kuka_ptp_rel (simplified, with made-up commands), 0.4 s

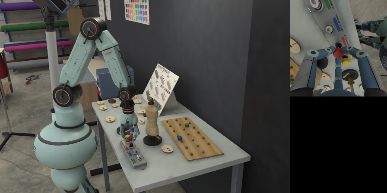R joints 34 20 139 6 18 -164, 263 -183 82, 0 -1 -100, -56 83 0, 21, tips 0 -19 146, 15 8 146, -17 9 145. Torso joints 321. Base. Camera -75 -1384 782, 32 88 -35, 93 -35 -5

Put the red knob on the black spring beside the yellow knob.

PTP_REL {A1 0.06, A2 0.87, A3 0.03, A4 1.04, A5 -0.72, A6 -1.69}
GRIP(5.5)
